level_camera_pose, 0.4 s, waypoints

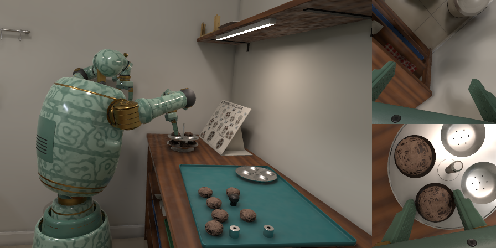R -33 358 1553, 26 96 0, 1 -1 -100, 56. L -363 209 1661, 0 100 0, -73 0 69, 110. Base. Camera 450, 1 19 98, 100 -6 0
R492590638526596500501499400056 L409552665500600500427500569110 B500500500

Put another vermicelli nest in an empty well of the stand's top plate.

R492583638526596500501500400066
